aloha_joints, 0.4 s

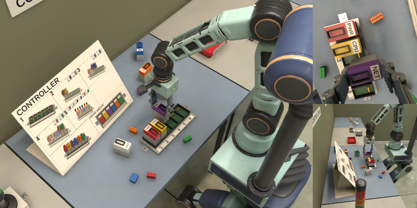R joints -12 5 7 129 -2 45 -70, 361 110 111, 2 0 -100, 100 1 2, 57. Torso joints 239. Base. Camera -149 742 1167, 40 -47 -79, -76 -65 0
[-0.211, 0.093, 0.121, 2.245, -0.030, 0.783, -1.227, 0.41, 0.239, 0.000, 0.000, 0.000]

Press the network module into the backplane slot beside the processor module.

[-0.238, 0.073, 0.144, 2.301, -0.019, 0.761, -1.178, 0.34, 0.239, 0.000, 0.000, 0.000]
